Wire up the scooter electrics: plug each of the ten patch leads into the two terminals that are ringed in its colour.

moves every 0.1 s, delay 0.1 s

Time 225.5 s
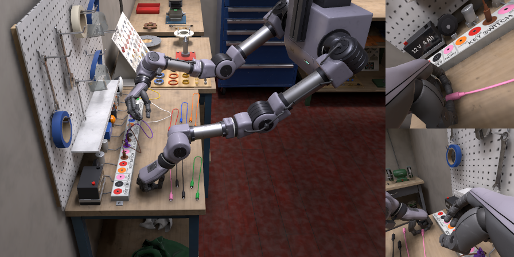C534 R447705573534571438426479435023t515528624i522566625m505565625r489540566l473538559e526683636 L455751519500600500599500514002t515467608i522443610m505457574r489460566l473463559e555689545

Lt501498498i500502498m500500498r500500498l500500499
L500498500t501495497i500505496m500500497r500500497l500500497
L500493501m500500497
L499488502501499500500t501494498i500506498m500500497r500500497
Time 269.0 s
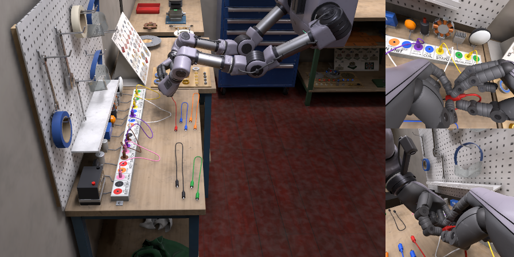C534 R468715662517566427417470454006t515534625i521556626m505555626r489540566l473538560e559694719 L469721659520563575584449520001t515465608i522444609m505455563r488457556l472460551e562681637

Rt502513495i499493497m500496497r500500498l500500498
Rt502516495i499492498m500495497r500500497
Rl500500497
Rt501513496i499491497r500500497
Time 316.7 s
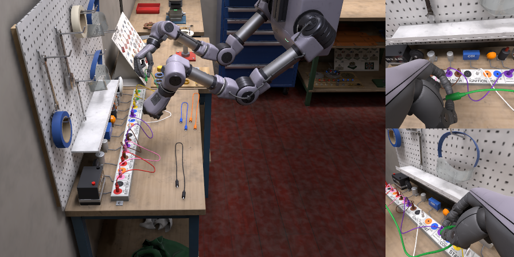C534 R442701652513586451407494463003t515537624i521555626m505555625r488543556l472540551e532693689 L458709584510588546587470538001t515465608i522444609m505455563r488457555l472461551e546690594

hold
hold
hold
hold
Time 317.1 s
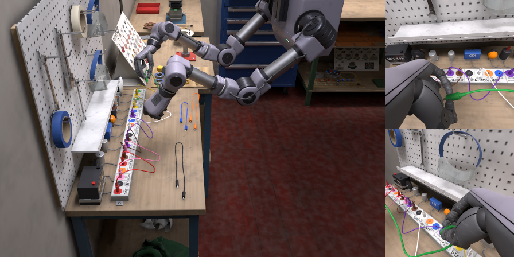C534 R443701650514586451407494463003t515537624i521555626m505555625r488543556l472540551e532693688 L459709582510588546587470538001t515465608i522444609m505455563r488457555l472461551e547690594

hold
R496504510504506499500 L495503513504500500500
R491509521508512499500 L489507528509500499500
R486515531511518499500 L484511543514500498500
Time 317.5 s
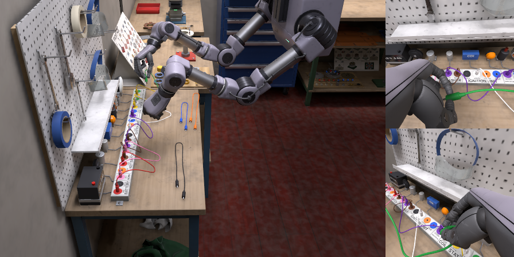C534 R441702654511589455405496470003t515537624i521555626m505555625r488543556l472540551e533693688 L457710587511585551587467537001t515465608i522444609m505455563r488457555l472461551e546690596

R484518537514521499500 L481513550517500498500
R484519540515523499500t502517494i499490496m500492496 L481515554518499498500
R484519541516524499500t502519493i499489496m500491496 L482517555518499497500
R484520543517524500500t502520492m500490495 L484517553517499497500
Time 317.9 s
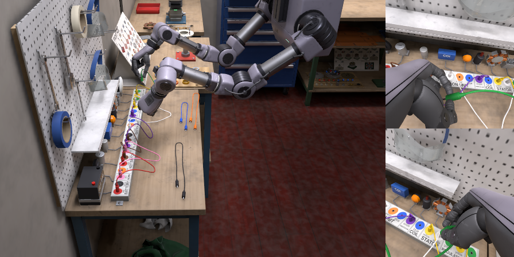C534 R435709668502595469400501497003t515537624i521555625m505555625r488543556l472540551e533694689 L451715607513572568586457529001t515465608i522444609m505455563r488457555l472461551e543687600

R484520542517523500500 L486516546515499498500
R486521538516521501500 L490512534511499499500
R487523533514518501500i499488495 L494508523507499499500
R491524523510513501500 L497504511503499500500
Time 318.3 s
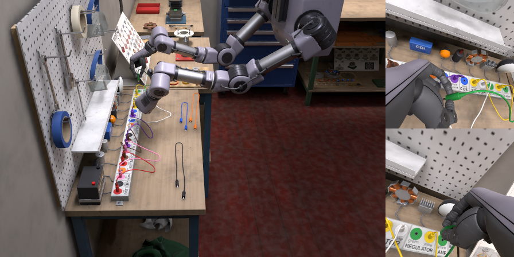C534 R429718686496599491404498527003t515537624i521555626m505555625r488543556l472540551e532693689 L446720625515557581584450521001t515465608i522444609m505455563r488457555l472461551e541683605

R494525514506508501500
R497526507503504501500t502517494i499490496m500491496
R498524503t502514495i499492497m500493497 L500500499500500500500
R498517501
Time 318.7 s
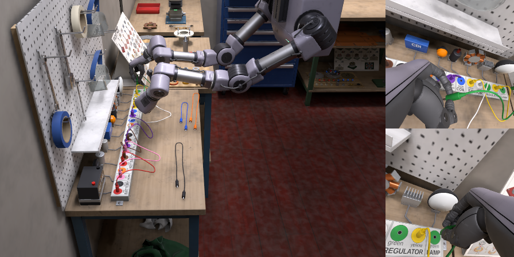C534 R426729691494600499407495537003t515537624i521555626m505555626r488543556l472540551e532694690 L445721626514556582584449520001t515465608i522444609m505455563r488457555l472461551e540683606

R499511500
R500505500
hold
hold
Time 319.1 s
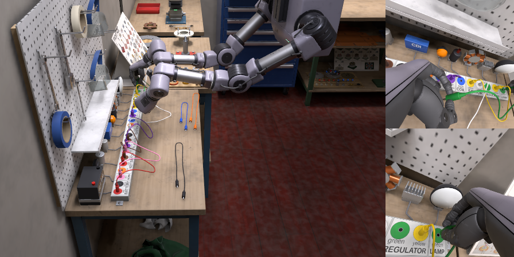C534 R426732691494600499407495537003t515537624i521555626m505555626r488543556l472540551e532694691 L445721626514556582584449520001t515465608i522444609m505455563r488457555l472461551e540683606

hold
R499502499501500500500t503521492i499488496m500490495
R499505498t503525489i499486494m500488493
R500507498t503526489m500487493
R501509499i499485494
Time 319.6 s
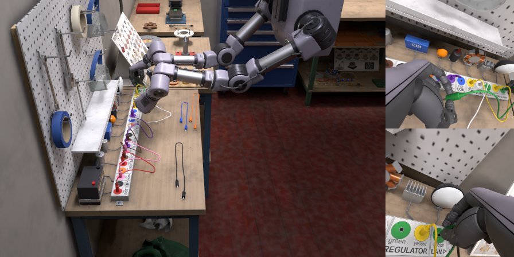C534 R426734691494600500407495537003t515537624i521554626m505555625r488543556l472540551e532694690 L445721626514556582584449520001t515465608i522444609m505455563r488457555l472461551e540683606

R502510500i499486494
R504511499
R505512499t504529487i499484493m500486493
R507514499t505532484i499482492m500484491
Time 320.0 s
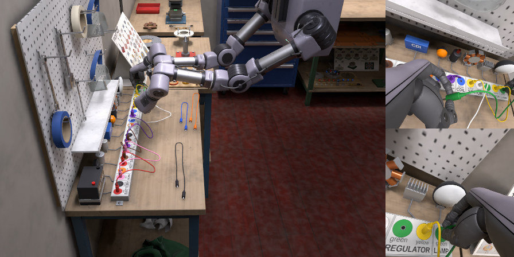C534 R426736691493600500407494537002t514537624i521554626m505555625r488543556l472540551e533695690 L445720626514556582584449520001t515465608i522444609m505455563r488457555l472461551e540682606

R508516499t505535482i498481491m500482490
R508516499
R508517499
hold
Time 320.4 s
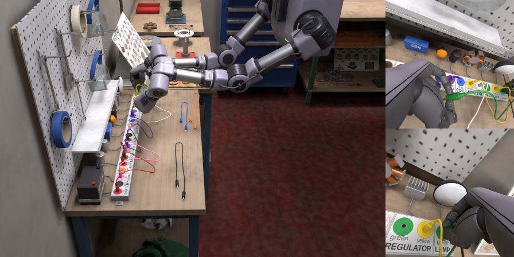C534 R426737691492600500407492537002t515538624i521554626m505556625r488543556l472540551e534696690 L444720626514556582584449520001t515465608i522444609m505455563r488457555l472461551e540682606

hold
R506512499
R504508499m500482490
R501503499t504524489i499487494m500488493r500499502l500499502
R499500500t501505497i500501498m500500497r500499505l501497505
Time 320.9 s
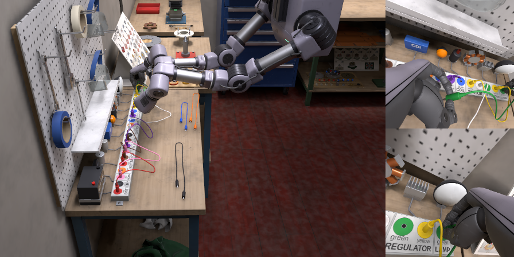C534 R426737691493600500407493537002t515538624i521554626m505556626r488543556l472540551e534695690 L445721626514556582584449520001t515465608i522444609m505455563r488457555l472461551e540683606

R499499500t501492501i501510500m500509500r500496508l500498505
R499497500t500490501i501511500m500510500r500498507l501498506
R499490500t500489501i501511500m500510501r500499505l500500505
R500485500t500494500i500504500m500504500r500501503
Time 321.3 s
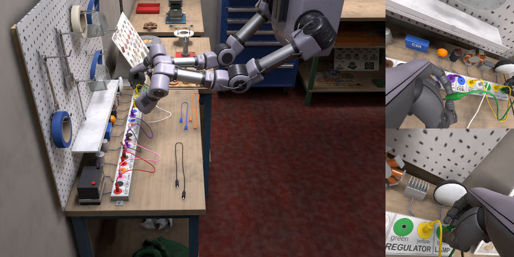C534 R426736691494600500407495537018t515531624i522564625m505564625r489540564l473538557e532694690 L445721626514556582584449520001t515465608i522444609m505455563r488457555l472461551e540683606

R501479497499499500500t500498500m500500501
R502476494498496500500m500498500r500500501
R503474485494491500500t500501500i500499500
R506477476490486500500
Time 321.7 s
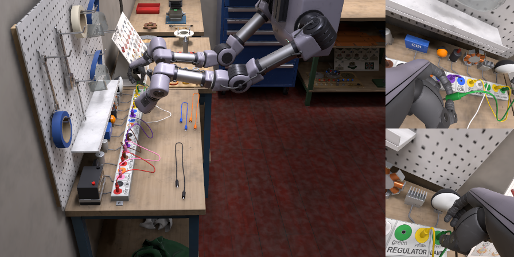C534 R426727689494600498406495533024t515527624i522566625m505566626r489540566l473538560e532694690 L445721626514556582584449520001t515465608i522444609m505455563r488457555l472461551e540683606

R509480467485481500500
R510482462483477500500 Lt502494498i500506496l500499500
R510483460482475501500
R510483459481474501500
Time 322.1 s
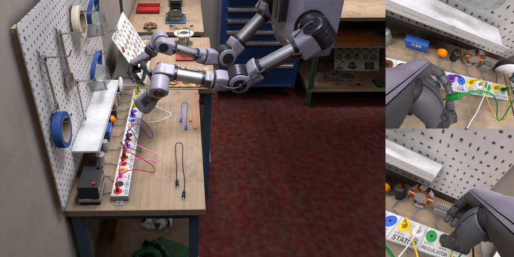C534 R430718672498596473400498502022t515528624i522566625m505565625r489540566l473538560e533695690 L445721626514556582584449520001t515466608i522444609m505455563r488457555l472460551e540683606

R510484458480474500500
R509485458481475500500
R508486458481475500500
R509488458481475500500
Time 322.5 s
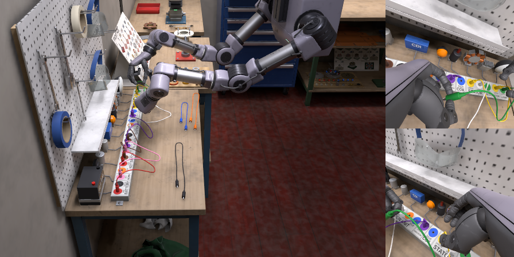C534 R435711653511586450406493467022t515528624i522566625m505565625r489540566l473538560e530692692 L445721626514556582584449520001t515466608i522444609m505455563r488457555l472460551e540683606

R508489460482476500500
R507490464483478501500
R505492473487484501500
R503495482491490500500
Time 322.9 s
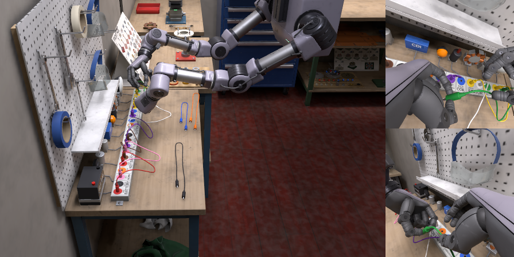C534 R438707639526575439419483444022t515528624i522566625m505565625r489540566l473538560e525687693 L445721626514556582584449520001t515466608i522444609m505455563r488457555l472460551e540683606

R502498491495495499500
R500500497
hold
hold
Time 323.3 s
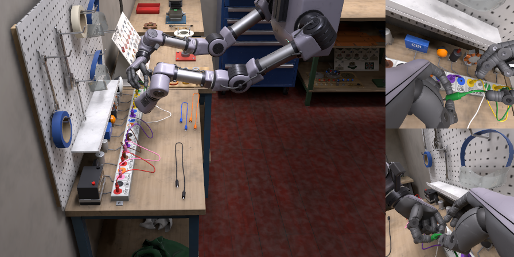C534 R439705636531571436422480440022t515528624i522566625m505565625r489540566l473538560e522682693 L445721626514556582584449520001t515466608i522444609m505455563r488457555l472460551e540683606

hold
hold
R500501500
R501501500
R501501500
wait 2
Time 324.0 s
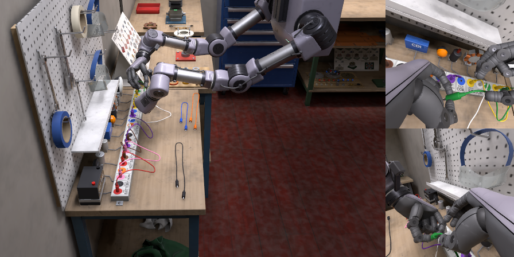C534 R439706636531571436422480440022t515528624i522566625m505565625r489540566l473538560e522683693 L445721626514556582584449520001t515466608i522444609m505455563r488457555l472460551e540683606

hold
R505505495500502503500
R510509490500504506500
R513513486500504506500
R510513487500503504500
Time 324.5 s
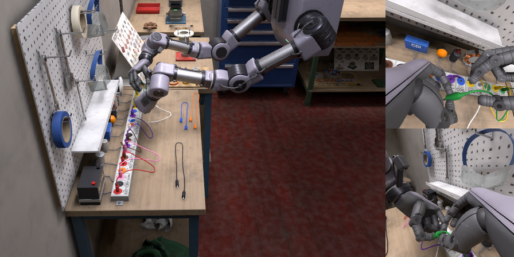C534 R441708633525572435421476443022t515528624i522566625m505565625r489540566l473538560e526687692 L445721626514556582584449520001t515466608i522444609m505455563r488457555l472460551e540682606

R506512489500501502500
R504511491t500501500i500499500m500498500
R503508493t500504500i500496500m500495500
R502505496
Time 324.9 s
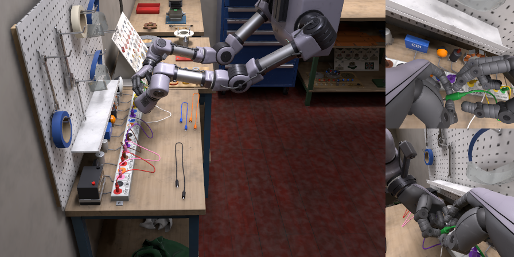C534 R444713629522573435421474444021t515528624i522565625m505564625r489540566l473538560e531691688 L445721626514556582584449520001t515466608i522444609m505455563r488457555l472460551e540683606

R501503498t500504500i500496500m500495500
Rt500504500i500496500m500495500
R500500500i500496500m500495500
Rt500504500i500495500m500495500
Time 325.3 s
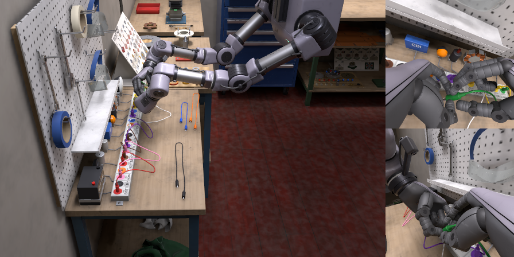C534 R444714628522573435421474444011t515533624i522560625m505558625r489540566l473538560e531692688 L445721626514556582584449520001t515466608i522444609m505455563r488457555l472460551e540683606

Rt500504500i500495500m500497500
Rt500499500i500495500m500500499
Ri500495500m500500499
Rt501508498i500497499m500495498r500500499l500500499
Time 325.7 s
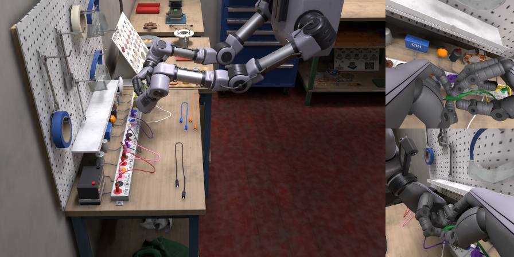C534 R444714628522573435421474444008t515533625i521555626m505557625r489540566l473538560e531692688 L445721626514556582584449520001t515466608i522444609m505455563r488457555l472460551e540683606

Rt501515496i500495497m500492497r500500497l500500497
Rt501516495i500494497m500491497
Rr500500497
Rr500500497l500500498
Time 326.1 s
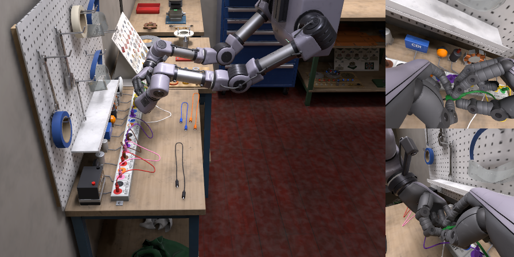C534 R444714628522573435421474444004t515536624i521555625m505556626r489540563l473538557e531692688 L445721626514556582584449520001t515466608i522444609m505455563r488457555l472460551e540683606

Rl500500498 Lt501495498i499504498
Rr500500497l500500498 Lt501498499i500502499
Rr500500497l500500498 L500501499t500501500i500499500
hold
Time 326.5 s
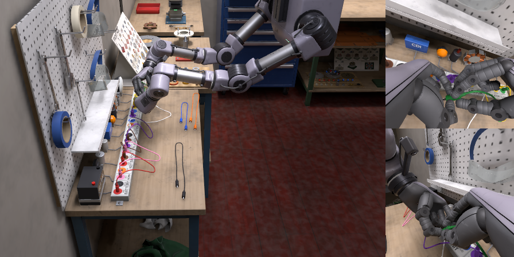C534 R444714628522573435421474444003t515537624i521555625m505556626r489540560l473538555e531692688 L445721626514556582584449520001t515466608i522444609m505455563r488457555l472460551e540683606

Rr500501497l500501498 L501501498t500501500
L501500494t500501500i500499500
L500499488t500503500i500497500
Rr500501499l500501498 L499497483t500505500i501493500m500501503r500501503l500501502
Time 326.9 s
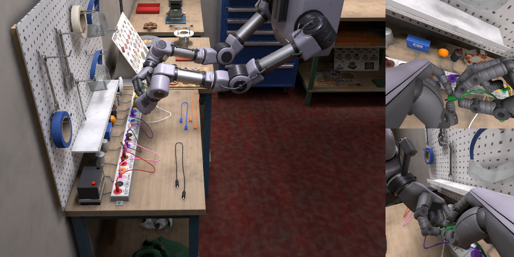C534 R444714628522573435421474444003t515537624i521555625m505556626r488541557l473539553e531692688 L446721625514556582584449520004t515468608i522443609m505455563r488457555l472460551e540683606

R499500500501501500500 L499496482t500504500m500501507r500501505l501502505
R497498506504504498500 L500497484t500502500m500502507r500501505l501503506
R494495512509508495500 L500498488m500501507r500501505l500502505
R490494519514512492500 L500499494m500500505r500501505l500500504
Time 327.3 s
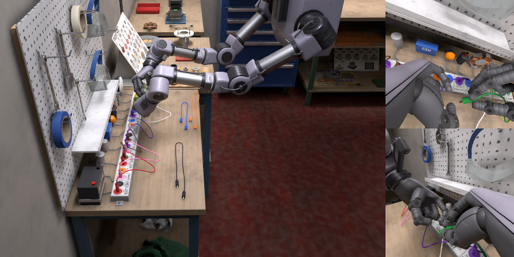C534 R443714630521575437419477446003t515537624i521555625m505556626r488542556l472540551e531692687 L445720617514556582584449520010t515472608i522436609m505457570r488458560l473462556e540682601

R488494523517516491500t501515495m500491496r500501499l500501500 Lr500501505
R487495527519518492500t502517494i499493497m500490495 Lr500501503l500500502
R487497529519519493500t502519493i499492497m500489495 L500500500
R487499532519521494500i499491496m500488494
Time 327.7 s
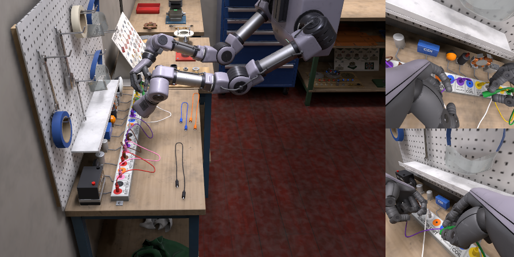C534 R438712640518586452407499464003t515537624i521554625m505556626r488543555l472540551e531690684 L445719617514556582584449520010t515472608i522436609m505457574r489460565l473462559e539682600

R487501532519522496500
R488504533519523498500
R488507533518523500500 Lm500500501
R489509533517523502500
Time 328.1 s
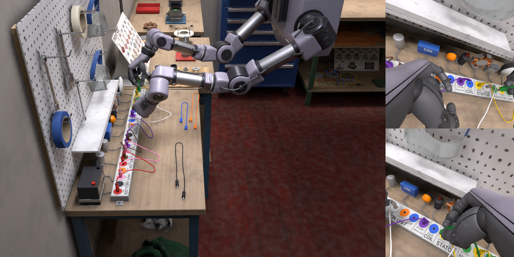C534 R433713655510595471401510496003t515537624i521554625m505556626r488543555l472541551e530687681 L445719617514556582584449520010t515472608i522436609m505457574r489460566l473463560e539681600

R489511531517522504500
R491514527516520505500
R492517523514518506500
R494521517510513505500
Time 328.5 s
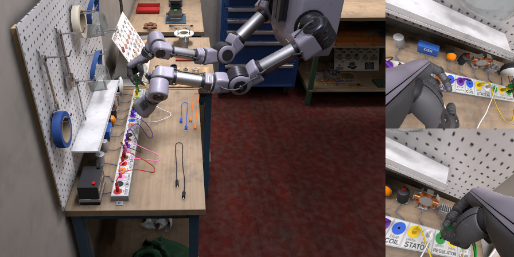C534 R428719669498600493405500530003t515537624i521554625m505556626r488543555l472541551e531687679 L445719617514556582584449520010t515472608i522436609m505457575r489460566l473463560e539681600

R495525511507508504500
R497526506t502517494i499493498m500490495
R498525502t501514495i500495498m500491496
R499518500
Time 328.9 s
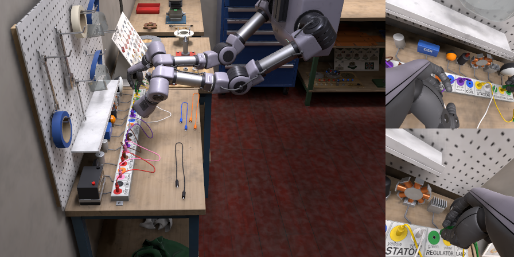C534 R426727672494600499407495537003t515537624i521554625m505556626r488543555l472541551e532688679 L445719617514556582584449520010t515472608i522436609m505457575r489460566l473463560e539681600

R499512500
R499506500
hold
hold
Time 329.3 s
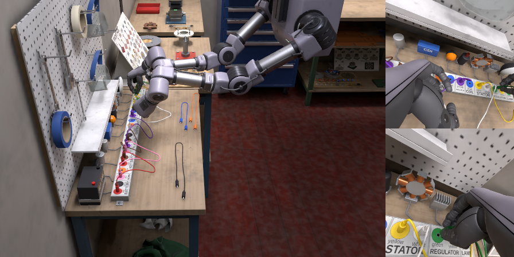C534 R426732672494600499407495536003t515537624i521555625m505556626r488543555l472541551e532688680 L445719617514556582584449520010t515472608i522436609m505457575r489460566l473463560e539681600

hold
R501500500500501500500
Rt501516494i499493497m500490495r500500501
R500501498502500500500t502524490i499489496m500486493
R499502498505500499500t503525489m500486492
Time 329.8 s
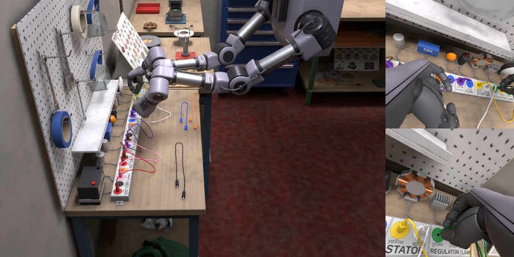C534 R426732672494600499407495537003t515537624i521554625m505556626r488543556l472541551e532688680 L445719617514556582584449520010t515472608i522436609m505457575r489460566l473463560e539681600

R499502497506500498500
R500503497506500498500i499489495m500485492
R500506498
R501509500
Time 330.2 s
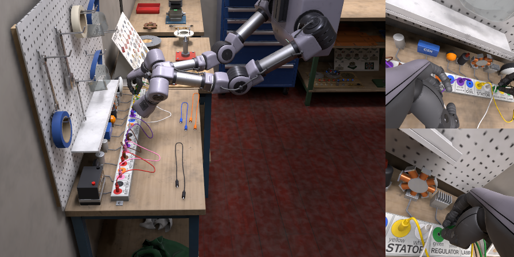C534 R426733671497600507407494537002t516538624i521554625m505556626r488543556l472541551e530686678 L445719617514556582584449520010t515472608i522436609m505457575r489460566l473463560e539681600

R502510501
R504511500t502526489i499489495
R506513499t503529486i499487494m500483490
R507516500500500499500t504532484i499485493m500481489
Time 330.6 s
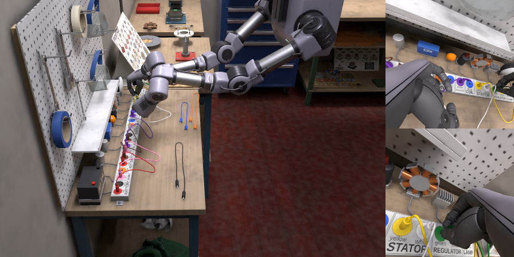C534 R426735671496600508407493537001t515538624i521553624m505556626r488543556l472541551e530686678 L445719617514556582584449520010t515472608i522436609m505457575r489460566l473463560e539681600

R508518500t504533483
R509520500i499485493
R510520500
hold
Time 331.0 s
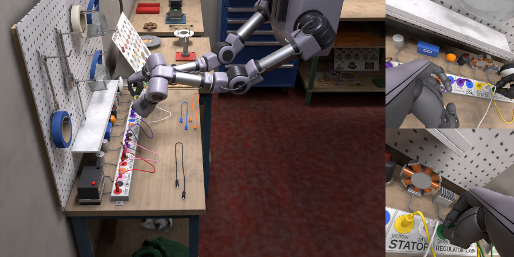C534 R426737671495600508407492537000t515540623i521553624m505557626r488543556l472541551e531687678 L444719617514556582584449520010t515472608i522436609m505457575r489460566l473463560e539681600

hold
hold
R506512500 L504502490494502501500
R504507500t504531484m500480490 L506503480486503502500
R502503500t503522490i499491496m500487493r500499502l500499502 L507504471479505503500
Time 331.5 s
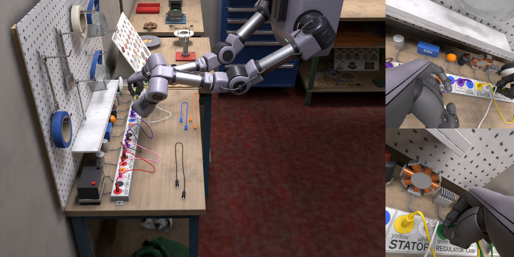C534 R426737671495600508407492537000t515540623i521553624m505557626r488543556l472541551e531687678 L445719615515558580584450521010t515472608i522436609m505457575r489460566l473463560e539681600

R501500500t501504498i500503500m500499498r500499505l501498505 L508505467476506504500
R500499500t500491501i501511501m500507499r500497507l500499506 L507506463473507505500
R500497500t499488501i501512501m500508499r500498507l501498506 L507507463473507505500
R500491500t499487502i501511501m500508500r500499506 L506508464472507505500
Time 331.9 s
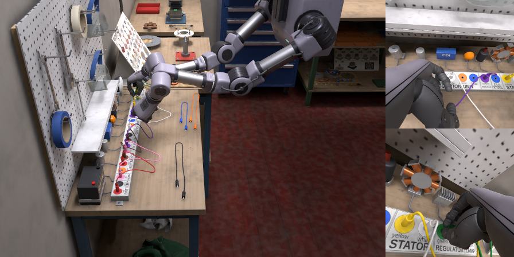C534 R427737671497600508407494537005t516538623i521557624m505559625r488541561l473539555e530686678 L447722601516582556589464528010t515472608i522436609m505457575r489460566l473463560e540683600

R500485500t499493500i500505500m500504500r500500504 L507509463472507505500
R500480499499499499500t500499500i500501500m500501500r500500502l500500501 L506510466474506505500
R501476498498498498500i500499500m500499500 L506510469476506504500
R502475495495495496500 L504507478483504503500
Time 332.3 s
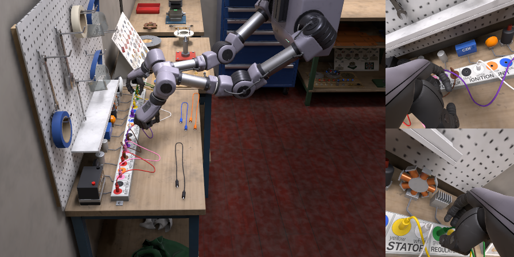C534 R427730671497600507407495536024t515527624i522567625m505566625r489540567l473538559e530685678 L450727583512598516594484530010t515472608i522436609m505457575r489460566l473463560e545689603

R503476491491492494500i500499500r500500499 L503505485488503502500
R505479487486487491500 L501503493
R506480482482483490500 L500502498498501501500
R506481478480480492500 L499500500
